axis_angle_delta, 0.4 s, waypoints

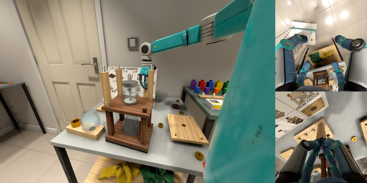R 456 -531 164, 1 0 -100, -67 75 0, 4, tips 0 -7 124, 8 0 124, 0 10 123, -8 0 124. L 307 320 378, 1 0 -100, 63 77 0, 77, tips 0 45 123, 45 0 123, 0 -46 123, -46 0 123. Base. Head -50 20. Camera 137 -71 334, 61 -72 -34, -77 -64 0

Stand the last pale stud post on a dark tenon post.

right position: -1.2 0.2 2.4; gripper: 0.0; thumb: 0.0 2.8 -2.4; index: -3.8 0.0 -3.8; middle: 0.0 -3.7 -3.7; ring: 3.8 0.0 -3.8
left position: 0.0 0.0 0.0; gripper: 7.8; thumb: 0.0 0.0 0.0; index: 0.0 0.0 0.0; middle: 0.0 -0.1 0.0; ring: 0.0 0.0 0.0
base: 0.0 0.0 0.0
